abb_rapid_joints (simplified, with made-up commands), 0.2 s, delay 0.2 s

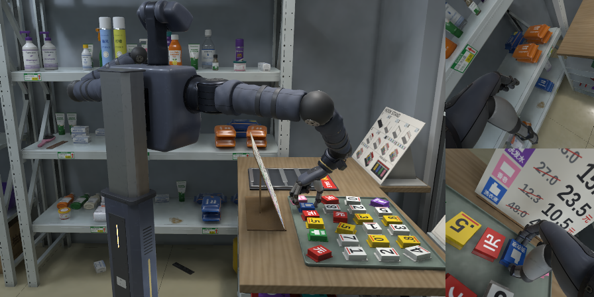R joints 92 90 -126 96 120 -77 -130, 277 -465 32, 0 0 -100, -53 85 0, 44, tips 15 18 124, 24 77 125, 6 78 125, -10 40 65, -21 39 59. L joints 25 80 8 139 81 -94 47, 384 325 329, 0 0 -100, -100 0 0, 96, tips 15 12 123, 21 -106 124, 4 -106 125, -12 -107 122, -28 -104 102. Torso joints 730. Base. Camera -928 -967 571, 79 56 -26, 58 -81 0
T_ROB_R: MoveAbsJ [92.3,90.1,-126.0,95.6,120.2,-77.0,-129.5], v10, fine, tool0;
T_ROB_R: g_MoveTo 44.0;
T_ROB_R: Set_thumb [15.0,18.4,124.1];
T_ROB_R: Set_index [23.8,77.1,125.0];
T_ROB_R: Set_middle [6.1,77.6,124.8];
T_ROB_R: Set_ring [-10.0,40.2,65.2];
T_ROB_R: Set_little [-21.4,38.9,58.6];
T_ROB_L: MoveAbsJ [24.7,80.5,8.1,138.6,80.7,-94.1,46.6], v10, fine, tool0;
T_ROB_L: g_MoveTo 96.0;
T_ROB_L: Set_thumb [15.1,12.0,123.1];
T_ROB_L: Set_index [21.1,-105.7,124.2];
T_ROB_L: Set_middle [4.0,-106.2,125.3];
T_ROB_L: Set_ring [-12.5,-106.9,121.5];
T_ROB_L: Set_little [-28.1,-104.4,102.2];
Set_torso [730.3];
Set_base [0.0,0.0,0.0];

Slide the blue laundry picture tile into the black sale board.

T_ROB_R: MoveAbsJ [94.1,86.2,-121.5,95.1,121.9,-81.0,-124.0], v200, fine, tool0;
T_ROB_R: g_MoveTo 27.2;
T_ROB_R: Set_thumb [18.0,46.4,117.3];
T_ROB_R: Set_index [21.8,60.1,122.3];
T_ROB_R: Set_middle [6.2,61.4,120.9];
T_ROB_R: Set_ring [-9.6,39.8,60.9];
T_ROB_R: Set_little [-20.3,39.9,54.3];
T_ROB_L: MoveAbsJ [25.3,80.9,7.1,138.4,80.7,-93.6,46.7], v20, fine, tool0;
